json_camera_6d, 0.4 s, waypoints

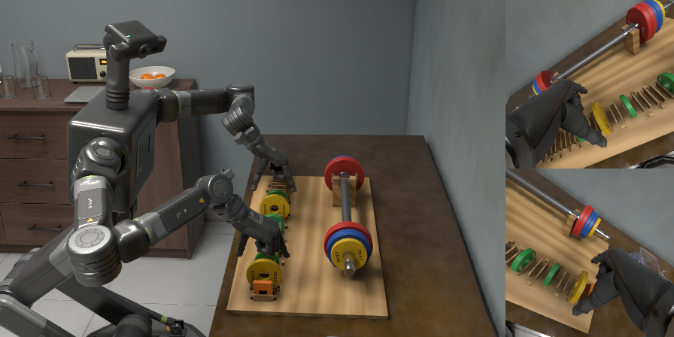R 27 204 1530, 5 84 55, 99 1 -11, 70, tips 15 -12 123, 15 102 125, 6 43 74, -10 40 66, -21 39 59. L 63 55 1837, 2 95 30, -99 -1 11, 72, tips 15 12 123, 15 -105 124, 6 -44 74, -10 -40 66, -22 -39 60. Base. Camera 951, -3 -91 -42
{"right": {"position": [0.027, 0.204, 1.530], "rotation": [0.097, -0.549, 0.830, 0.994, 0.010, -0.110], "gripper": 0.070, "thumb": [0.015, -0.012, 0.123], "index": [0.015, 0.102, 0.125], "middle": [0.006, 0.043, 0.074], "ring": [-0.010, 0.040, 0.066], "little": [-0.021, 0.039, 0.059]}, "left": {"position": [0.063, 0.055, 1.837], "rotation": [-0.105, 0.297, -0.949, -0.994, -0.014, 0.106], "gripper": 0.072, "thumb": [0.015, 0.012, 0.123], "index": [0.015, -0.105, 0.124], "middle": [0.006, -0.044, 0.074], "ring": [-0.010, -0.040, 0.066], "little": [-0.022, -0.039, 0.060]}, "base": [0.000, 0.000, 0.000]}

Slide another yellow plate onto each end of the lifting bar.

{"right": {"position": [0.028, 0.253, 1.553], "rotation": [0.098, -0.545, 0.832, 0.994, 0.016, -0.107], "gripper": 0.070, "thumb": [0.015, -0.012, 0.123], "index": [0.015, 0.106, 0.123], "middle": [0.006, 0.043, 0.074], "ring": [-0.010, 0.040, 0.066], "little": [-0.021, 0.039, 0.060]}, "left": {"position": [0.064, 0.108, 1.861], "rotation": [-0.105, 0.297, -0.949, -0.994, -0.014, 0.106], "gripper": 0.072, "thumb": [0.015, 0.012, 0.123], "index": [0.015, -0.106, 0.124], "middle": [0.006, -0.044, 0.073], "ring": [-0.010, -0.040, 0.066], "little": [-0.021, -0.039, 0.060]}, "base": [0.000, 0.000, 0.000]}
